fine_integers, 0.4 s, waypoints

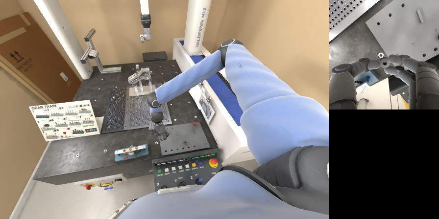R 551 -103 85, 0 0 -100, -68 -73 0, 13, tips 0 -20 158, 15 19 160, -15 12 159. Base. Camera 132 -29 873, 63 -18 -75, -28 -96 0
55084,-10347,8474,-29179,11558,-59,1307,0,-2019,15797,1517,1889,15989,-1517,1187,15922,0,0,0

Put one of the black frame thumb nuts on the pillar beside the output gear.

52213,-1648,10586,-30136,8852,13,0,0,-1556,15585,1517,1306,15717,-1517,841,15706,3,-3,-1
